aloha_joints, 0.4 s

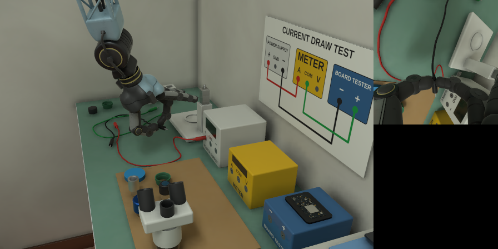R joints 20 43 14 121 40 -12 -46, 714 -89 850, 43 -5 -90, 90 -10 43, 3, tips 0 -17 156, 30 126 156, 0 10 159, -30 125 156. Torso joints 549. Camera 101 -793 1321, 64 62 -45, 69 -72 -1
[0.344, 0.755, 0.242, 2.113, 0.691, -0.206, -0.798, 0.02, 0.000, -0.017, 0.156, 0.030, 0.126, 0.156, 0.000, 0.010, 0.159, -0.030, 0.125, 0.156, 0.549]

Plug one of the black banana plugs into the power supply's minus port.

[0.472, 0.773, 0.255, 2.056, 0.395, -0.077, -1.019, 0.00, 0.000, 0.001, 0.146, 0.030, 0.127, 0.155, 0.000, -0.019, 0.138, -0.030, 0.125, 0.156, 0.549]
